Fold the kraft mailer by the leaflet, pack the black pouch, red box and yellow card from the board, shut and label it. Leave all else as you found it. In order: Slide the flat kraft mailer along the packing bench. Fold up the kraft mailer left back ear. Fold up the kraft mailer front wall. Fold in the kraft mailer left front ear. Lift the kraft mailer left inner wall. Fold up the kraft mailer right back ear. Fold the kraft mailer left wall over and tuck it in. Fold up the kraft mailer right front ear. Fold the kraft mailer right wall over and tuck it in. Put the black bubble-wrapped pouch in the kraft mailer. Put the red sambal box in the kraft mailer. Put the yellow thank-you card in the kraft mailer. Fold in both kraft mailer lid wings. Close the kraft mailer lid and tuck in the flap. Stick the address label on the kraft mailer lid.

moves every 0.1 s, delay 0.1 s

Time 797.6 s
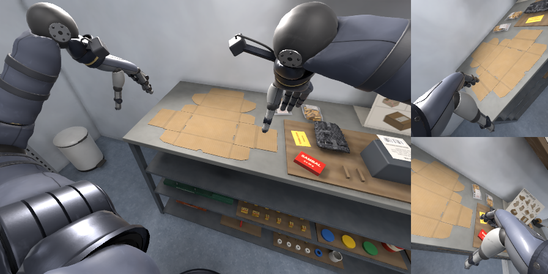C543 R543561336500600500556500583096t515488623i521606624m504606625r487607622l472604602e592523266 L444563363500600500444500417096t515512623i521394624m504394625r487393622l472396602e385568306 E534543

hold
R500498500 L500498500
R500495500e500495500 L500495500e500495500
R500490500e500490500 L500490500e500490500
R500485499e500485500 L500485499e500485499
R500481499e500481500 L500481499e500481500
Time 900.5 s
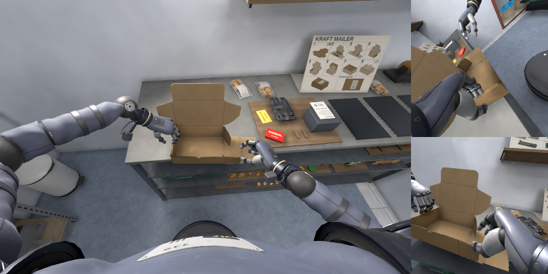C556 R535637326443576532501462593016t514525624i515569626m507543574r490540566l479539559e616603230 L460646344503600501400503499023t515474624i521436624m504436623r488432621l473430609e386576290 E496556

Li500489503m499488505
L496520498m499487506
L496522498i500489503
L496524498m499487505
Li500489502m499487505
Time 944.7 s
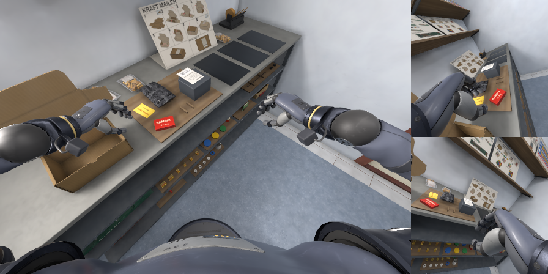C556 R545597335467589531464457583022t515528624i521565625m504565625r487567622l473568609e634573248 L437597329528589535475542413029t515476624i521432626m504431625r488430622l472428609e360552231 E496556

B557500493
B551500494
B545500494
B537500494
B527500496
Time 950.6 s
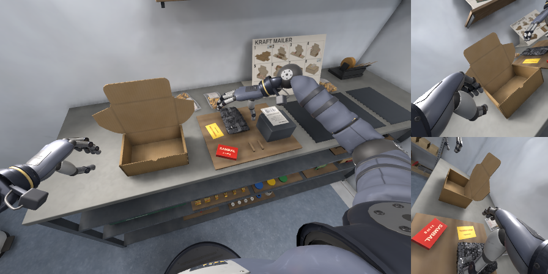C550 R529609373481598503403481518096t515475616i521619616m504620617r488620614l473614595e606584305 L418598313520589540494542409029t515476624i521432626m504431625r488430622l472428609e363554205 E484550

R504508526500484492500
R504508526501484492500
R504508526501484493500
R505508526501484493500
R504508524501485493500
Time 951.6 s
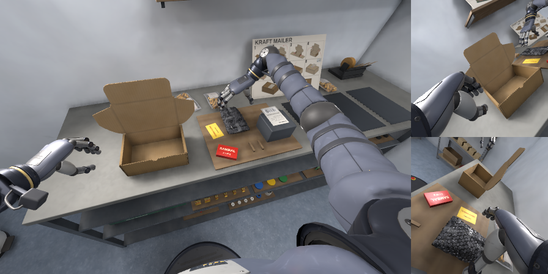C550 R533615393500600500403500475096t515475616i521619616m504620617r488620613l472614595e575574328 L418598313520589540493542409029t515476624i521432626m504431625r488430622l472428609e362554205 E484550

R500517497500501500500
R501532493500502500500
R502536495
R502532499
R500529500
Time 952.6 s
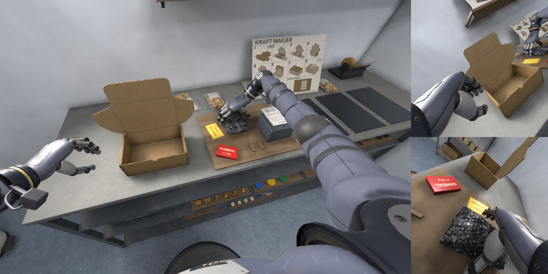C550 R533636391500600500403500477096t515475616i521619616m504620617r488620613l472614595e574583325 L418598313520589540493542409029t515476624i521432626m504431625r488430622l472428609e362554205 E484550

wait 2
Rt500507504i500491506m500492506r500492505l500485510
Rt500512507i500488508m500488508r500488507l500483511
Rt500511506i500486507m500487507r500489507l500486508
Rt500508504i500485504m500487503r500489504l500496502
Rt500512503i500489502m500487501r500489502l500499501
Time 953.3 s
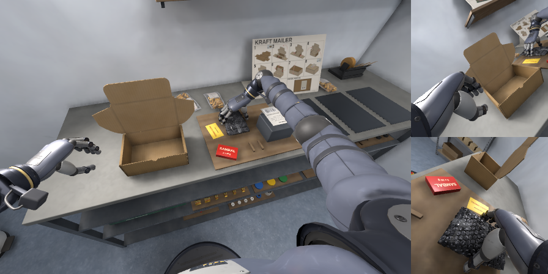C550 R533636391500600500403500477096t515484622i521607623m504609624r488609620l473596606e574583325 L418598313520589540494542409029t515476624i521432626m504431625r488430622l472428609e362554205 E484550

Rt500512502i500493501m500489500r500488500
Ri500495500m500495500r500496500
Rt500504501m500497500r500496500
Rm500498500
Rt500502499
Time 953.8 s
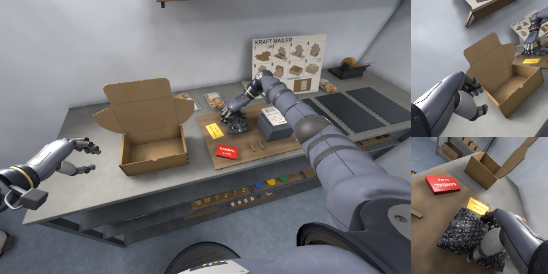C550 R533636391500600500403500477083t515497625i521595625m504595625r488597622l473595607e574583325 L418598313520589540494542409029t515476624i521432626m504431625r488430622l472428609e363554205 E484550

Rt500504500
Rt500504500
Rt500508501i500494500m500497500r500492500l500494502
Rt500515502i500490501m500494500
Rt500518501i500489501m500493500r500493500l500495502
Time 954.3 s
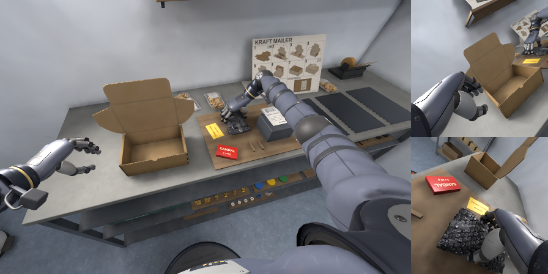C550 R533636391500600500403500477074t515502625i521590625m504592625r488590622l473590608e574583325 L418598313520589540494542409029t515476624i521432626m504431625r488430622l472428609e363554205 E484550

Rt500511500i500493500m500496500r500495500l500497501
Rt500503500i500497500r500496500l500497500
Rt500500499i500498500m500498500r500494500l500495500
Rt500500499m500498500
Rt500500499i500499500
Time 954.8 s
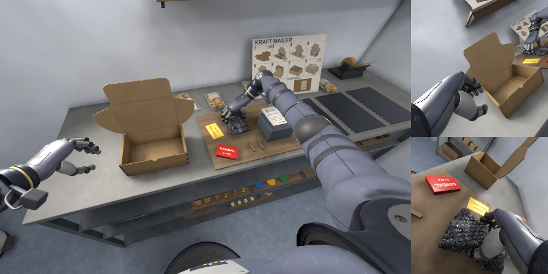C550 R533636391500600500403500477064t516507625i521585626m504587625r488585622l473585609e574583325 L418598313520589540494542409029t515476624i521432626m504431625r488430622l472428609e363554205 E484550

Ri500498500m500498500r500496500l500498500
Rl500497500
Rt499502500
Rr500497500
Rt499502500
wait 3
R500479500
R500458500t499502500e512485502
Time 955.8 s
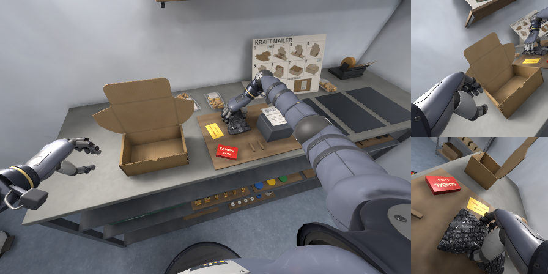C550 R533636391500600500403500477066t516504624i521584626m504585625r487580622l473582609e574583325 L418598313520589540494542409029t515476624i521432626m504431625r488430622l472428609e363554205 E484550

R499450499500501500500e513482502
R497453496500503500500e513486500
R488462487500508500500
R479473476500513500500
R473486469500517500500
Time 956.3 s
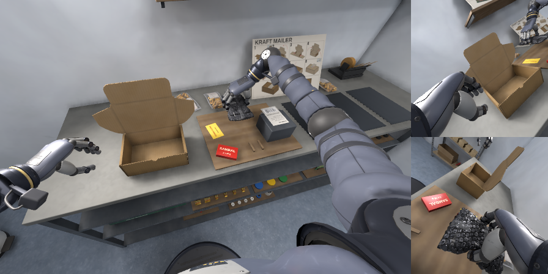C550 R531613388500600500401500483066t515503624i521584626m504585625r487580622l473582609e582577324 L418598313520589540494542409029t515476624i521432626m504431625r488430622l472428609e363554205 E484550

R471494468499518500500
R470498467499518501500
R470499467500519501500
R470499467500519501500
R470498467499518500500
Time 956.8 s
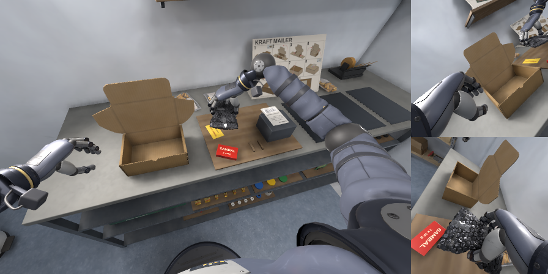C550 R515609371500600501401500517066t515503624i521584626m504585625r487580622l473582609e593583316 L418598313520589540493542409029t515476624i521432626m504431625r488430622l472428609e363554205 E484550

R471499467499518500500
R470499468500519501500
R469499470500519501500
R468499472499519500500
R466500477499518500500
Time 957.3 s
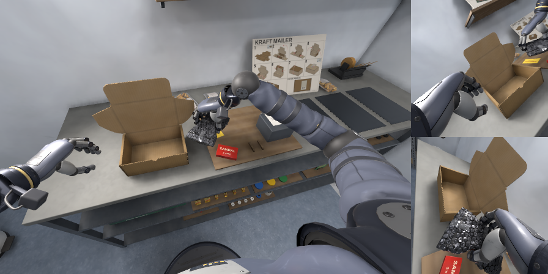C550 R499608353500600501413499550066t515503624i521584626m504585625r487580622l473582609e590587315 L418598313520589540493542409029t515476624i521432626m504431625r488430622l472428609e362554205 E484550

R463500483500518500500
R460500488500519500500
R458500492500519500500
R457500494500519500500
R456501495500518499500
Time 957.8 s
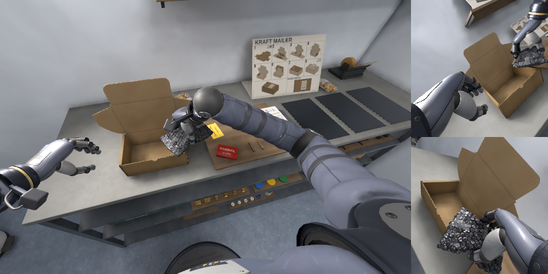C550 R475608344499600500439500580066t515503624i521584626m504585625r487580622l473582609e562593322 L418598313520589540494542409029t515476624i521432626m504431625r488430622l472428609e363554205 E484550

R456501496500518499500e445495505
R457502496500518500500e450484507
R459504497501517500500e455477507
R464507498501516500500e459483501
R476518501500511500500e474498495
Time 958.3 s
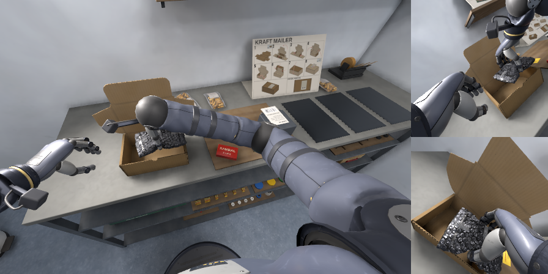C550 R454610342500600500467500594066t515503624i521584626m504585625r487580622l473582609e539588325 L418598313520589540494542409029t515476624i521432626m504431625r488430622l472428609e363554205 E484550

R488531504500505500500e491510493
R496537505e501515493
R499537505e504515493
R500531504e505512494
R500525501
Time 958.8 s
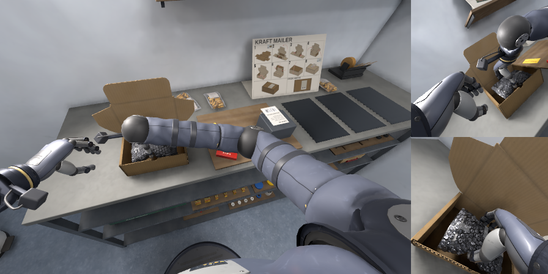C550 R447626344501600500477501597066t515503624i521584626m504585625r487580622l473582609e532591321 L418598313520589540493542409029t515476624i521432626m504431625r488430622l472428609e362554205 E484550

R500522500
R500519500
R501512500
hold
hold
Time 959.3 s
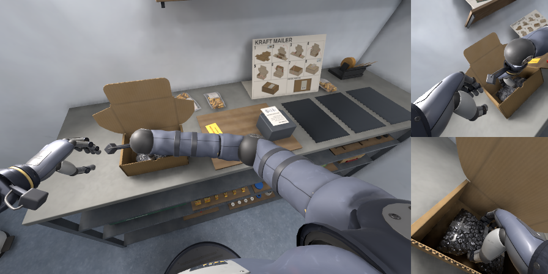C550 R447637345500600500477500597066t515503624i521584626m504585625r487580622l473582609e533596319 L418599313520589540494542409029t515476624i521432626m504431625r488430622l472428609e363554205 E484550

hold
hold
hold
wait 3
Rt500501501i500501500m500501500r500501500l499501500
Rt500497501i500507500m500507500r500509500l499508499
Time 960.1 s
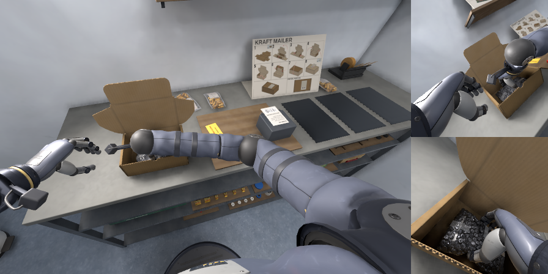C550 R447637345500600500477500597066t515503624i521584626m504585625r487580622l473582609e534596319 L418599313520589540494542409029t515476624i521432626m504431625r488430622l472428609e363554205 E484550

Rt500492500i500513500m500513500r500516500l499516496
Rt500492500i500512500m500513500r500516499l500516495
Rt500494500i500509500r500512499
hold
Rr500502500
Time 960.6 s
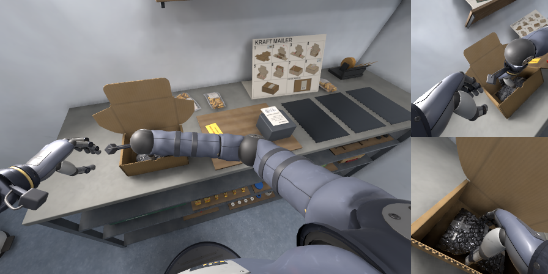C550 R447637345500600500477500597092t515493625i521601626m504600625r487601621l472600604e534596319 L418598313520589540494542409029t515476624i521432626m504431625r488430622l472428609e363554205 E484550

hold
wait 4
R500477500t500504500i500495500m500495500r500495500l500501500
R503455500500501500500i500492500l500498502e499482511
R515454499500503500500t500503500i500498499m500495500r500495500e508483512
R531466498500505500500t500503500i500499499m500497500r500496500l500495502e520491510
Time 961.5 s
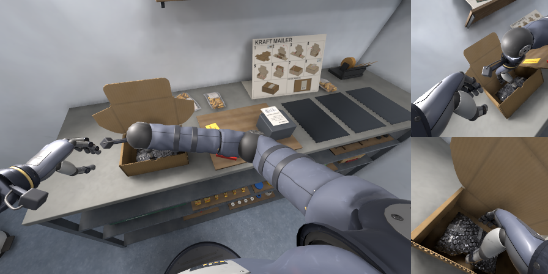C550 R447627345500600500477500597084t515496625i521595626m504596625r487597621l472601604e533592321 L418599313520589540494542409029t515476624i521432626m504431625r488430622l472428609e363554205 E484550

R544476499500507500500t500504500i500499500l500498501e532496508
R552484499500509500500t500501500i500499500l500497501e540490510
R554488498499510499500t500507501i500496501m500497500l500498501e542489508
R554488498499510499500t500501500i500499500m500499500e541494503
R553489502500509500500t500509500i500496500m500498500e543496500
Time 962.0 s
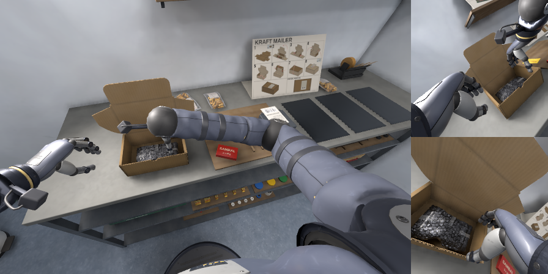C550 R473614344500600500493500600075t515502625i521592626m504592625r487594621l472595607e555587326 L418599313520589540493542409029t515476624i521432626m504431625r488430622l472428609e362554205 E484550

R554492507500509500500t500515500i500493500m500496500e547485501
R553496514499510499500t500499500i500501500m499500500e550472502
R552499519499510499500t499491499i500504499m500502500e548477496
R551502520499510500500m500503500e545488489
R549504515500510500500t500495499
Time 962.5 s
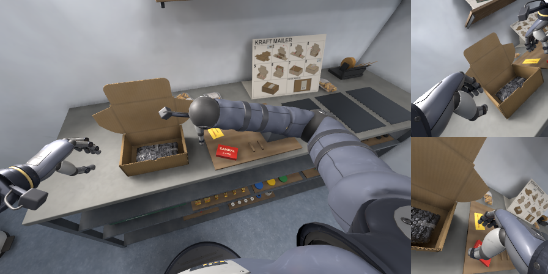C550 R499611349500600500509500600070t515506625i521591626m504591625r487594621l472595607e576579326 L418598313520589540493542409029t515476624i521432626m504431625r488430622l472428609e362554205 E484550

R545509496500510499500i500501500
R537513478500510499500
R521509481
hold
R500500500
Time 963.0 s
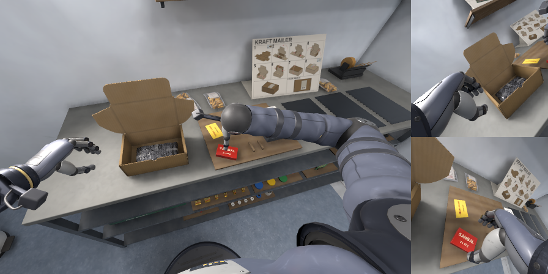C550 R520615346500600500525500597077t515501624i521593625m504593625r487594621l472595607e594579317 L418598313520589540493542409029t515476624i521432626m504431625r488430622l472428609e362554205 E484550

hold
R500503500
R500517501
R501533502500499500500
R501538502
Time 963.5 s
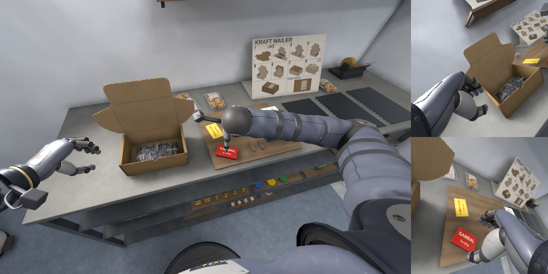C550 R520620347500600500525500597077t515501624i521593625m504593625r487594621l472595607e595582316 L418598313520589540494542409029t515476624i521432626m504431625r488430622l472428609e362554205 E484550

R500536501
R500531499e501508495
R500525499
R500514500
R500505500
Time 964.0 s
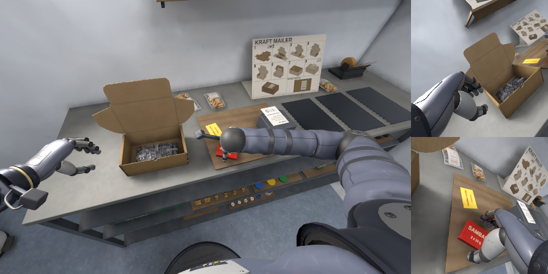C550 R521637347500600500524500597077t515501624i521593625m504593625r487594621l472595607e595587313 L418598313520589540493542409029t515476624i521432626m504431625r488430622l472428609e363554205 E484550

hold
hold
Rt500505500i500495500m500496500r500495500l500491502
Ri500494500m500495500l500490502
Rt500506500i500494500m500495500r500495500l500491501
Rt500505500i500494500m500495500r500495500l500494500
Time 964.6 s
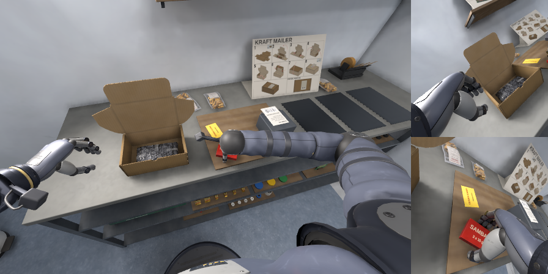C550 R521638347500600500524500597070t515504624i521589625m504589625r487590621l472587609e595587313 L418598313520589540494542409029t515476624i521432626m504431625r488430622l472428609e363554205 E484550

Rt500505500i500494500m500495500r500495500l500495500
Rt500505500i500494500m500495500r500495500l500495500
Rt500505500i500495500m500495500r500495500l500495500
Rt500504500i500495500m500495500r500495500l500495500
Rt500499500i500500501m500495500r500495500l500495500
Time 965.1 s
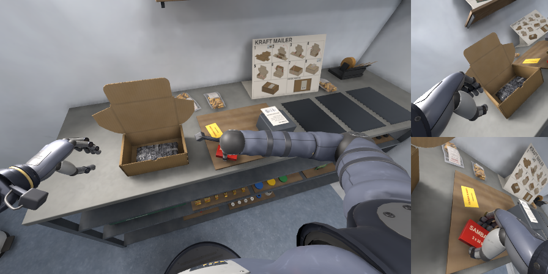C550 R521638347500600500524500597054t515512624i521580625m504582625r487582621l473577609e595587313 L418598313520589540494542409029t515476624i521432626m504431625r488430622l472428609e363554205 E484550

Rt500499500i500501500m500495500r500495500l500495500
Rt500505500i500498500m500500499r500495500l500502500
Rt500514499i500494499m500500499r500497500
Rt501521498i500491499m500498499r500499500
Rm500496500r501498500
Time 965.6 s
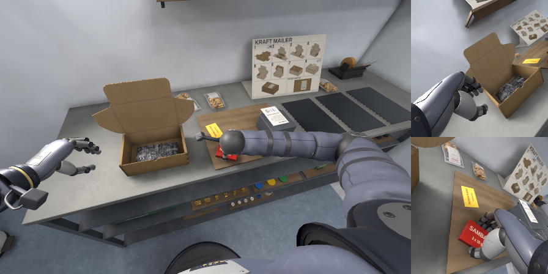C550 R521638347500600500524500597052t516512624i521578625m504579625r487577622l473575609e595587313 L418598313520589540494542409029t515476624i521432626m504431625r488430622l472428609e363554205 E484550

Rt500519497i500490498m500494499l500499500
hold
Rr500497499
Rt499518497
hold
R500497500
R500481500
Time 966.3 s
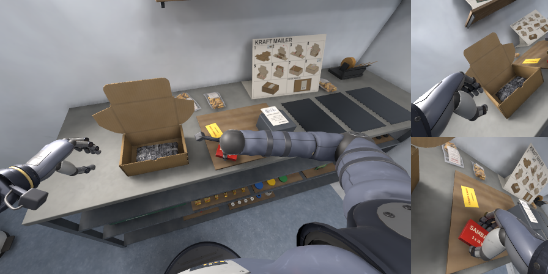C550 R521637347500600500524500597050t515514624i521578625m504578625r487578621l473575609e595587313 L418598313520589540494542409029t515476624i521432626m504431625r488430622l472428609e363554205 E484550

R500463500
R500455500
R497455500500499500500e497482511
R488459499500497500500
R477464499499496500500
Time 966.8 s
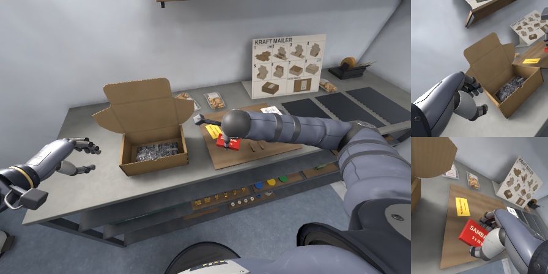C550 R520617347500600501523499597050t515514624i521578625m504578625r487578621l473575609e595580316 L418598313520589540494542409029t515476624i521432626m504431625r488430622l472428609e362554205 E484550

R464477498499493500500e468489521
R454489498500491500500e463480524
R451496498500491500500e460480522
R450498498500491500500e458491516
R450499497500491500500e457500511
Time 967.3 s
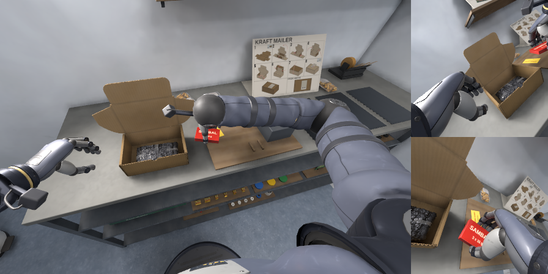C550 R495608346500600500507500600049t515514624i521578625m504578625r487578621l473575609e572572329 L418598313520589540494542409029t515476624i521432626m504431625r488430622l472428609e363554205 E484550

R450500497500490501500e458500508
R450501498500490501500
R451501498501491500500
R451501497501491500500
R450502498500490501500e461497499
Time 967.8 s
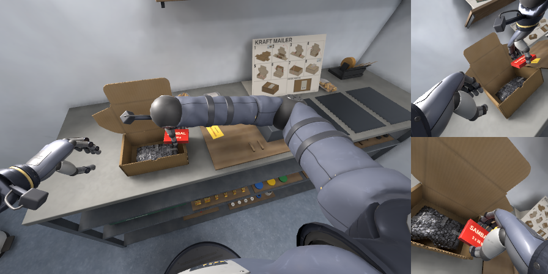C550 R467609344501600500489500599049t515514624i521578625m504578625r487578621l473575609e549572332 L418598313520589540494542409029t515476624i521432626m504431625r488430622l472428609e363554205 E484550

R452505499500491501500e463497497
R457509500500492501500e467501495
R472521503501495501500e479509494
R487532507501498501500e493514495
R496533507500499501500
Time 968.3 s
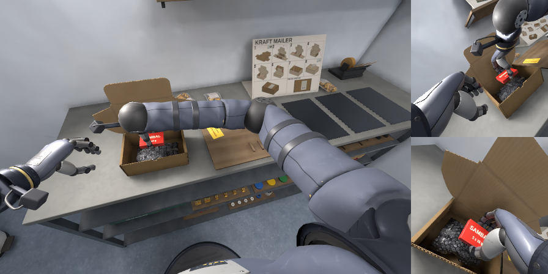C550 R448616345501600500477500597049t515514624i521578625m504578625r487578621l473575609e535572330 L418599313520589540494542409029t515476624i521432626m504431625r488430622l472428609e363554205 E484550

R500528504
R501524501
R501521500
R501513500
hold
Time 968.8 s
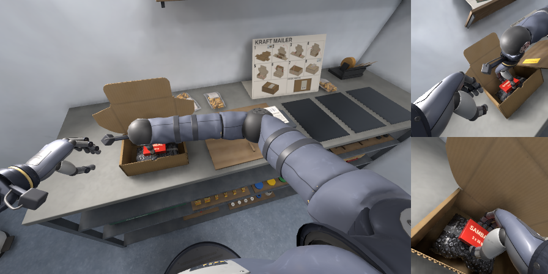C550 R447630346500600500477500597049t515514624i521578625m504578625r487578621l473575609e535579328 L418598313520589540494542409029t515476624i521432626m504431625r488430622l472428609e363554205 E484550

hold
hold
Rt500509499i500495500m500498500r500499500
Rt500499500i500499500m500499500r500499500
Rt500499500i500501500m500502500r500502500l500502500
Rt500498500i500503500m500503500r500503500l500503500
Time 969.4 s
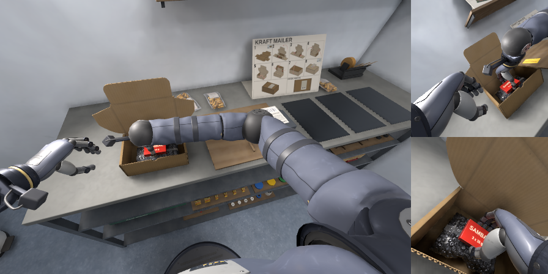C550 R448630346500600500477500597053t515511624i521579625m504579625r487578621l473575609e535580327 L418598313520589540494542409029t515476624i521432626m504431625r488430622l472428609e363554205 E484550

R500500500t500497500i500504500m500504500r500505500l500505500
Rt500496500i500505500m500505500r500506500l500510500
Rr500505500l500509500
Rt500499500
Rm500501500l500502500
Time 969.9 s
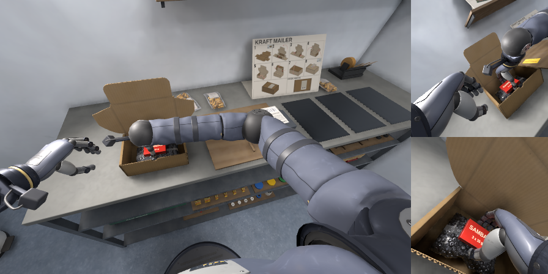C550 R448630346500600500477500597062t515508624i521585625m504585625r487586621l473587609e535580327 L418598313520589540494542409029t515476624i521432626m504431625r488430622l472428609e363554205 E484550

hold
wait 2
R506479499501497500500
R514461499502494499500e516479510
R527466498503489498500e531479511
R538481496504484498500e545487508
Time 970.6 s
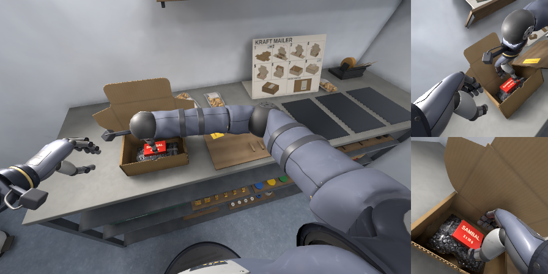C550 R452620346501600502470498596062t515508624i521585625m504585625r487586621l473588609e538576329 L418599313520589540494542409029t515476624i521432626m504431625r488430622l472428609e363554205 E484550

R543489495504482498500e554489505
R544490495504482497500
R543490496504482497500
R539491496504483498500
R524494497503490499500
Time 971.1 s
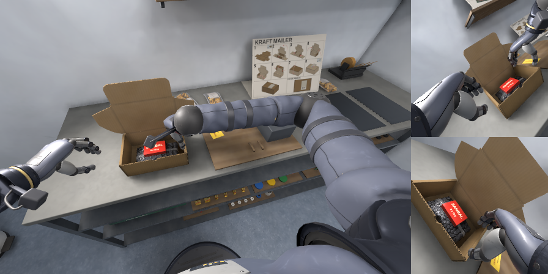C550 R477613344503599513438492578062t515508624i521585625m504585625r487586621l473588609e572568330 L418598313520589540494542409029t515476624i521432626m504431625r488430622l472428609e363554205 E484550

R509498499501497499500
hold
hold
hold
hold
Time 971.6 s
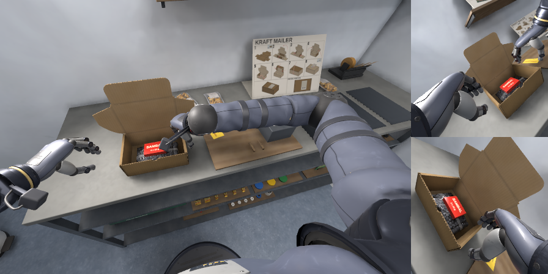C550 R479612344503599514436491576062t515508624i521585625m504585625r487586621l473588609e575568329 L418599313520589540494542409029t515476624i521432626m504431625r488430622l472428609e363554205 E484550

Ri500502500
Rt499495500i498507501m500489498r500493499l500499500
R499500500t499488500i496513500m501467480r501473490l502481501
Rt500483499i495515499m502462461r502457466l505459488
Rt501485498i496513498m502475457r502465451l506455464
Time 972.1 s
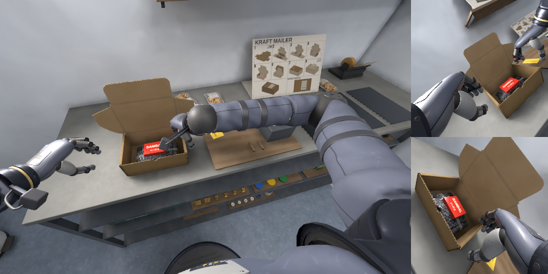C550 R479612344503599514436491576065t515496624i517599625m505552603r488555608l475565609e574568330 L418598313520589540494542409029t515476624i521432626m504431625r488430622l472428609e363554205 E484550

Rm501491472r502485459l504474456
Rr501498480l500494466
Rt500499500m500499496l500500487
Rr500500498l501500498
Rm500500499l501500498
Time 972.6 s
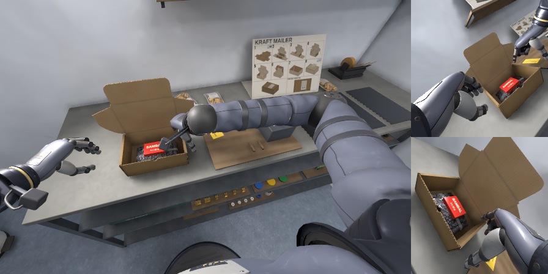C550 R479612344503599514436491576072t515487623i515606624m506543575r490540567l478538562e574568330 L418598313520589540494542409029t515476624i521432626m504431625r488430622l472428609e363554205 E484550

R510498501501495500500t500512502i500492502l500501497
R527496502503488499500i500488502
R540495505504484498500t500512501i500486501
R543497509504482497500t500509497i500488494e552485477
R542499513505481498500t500509491i500489488e549483473
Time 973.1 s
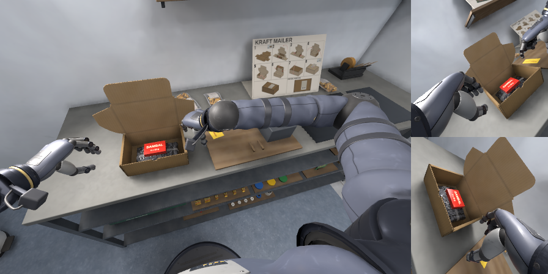C550 R493611346503598520420490559048t515503624i515588624m506543574r490540566l478539560e593563322 L418598313520589540493542409029t515476624i521432626m504431625r488430622l472428609e362554205 E484550

R540502516505482498500t500511484i500489483
R538503518504482497500t501509485i501490488
R536504521504481497500t501512490i501490494
R530506524505481498500t501512496i501490499
R521508529505482498500t501510499i501495500
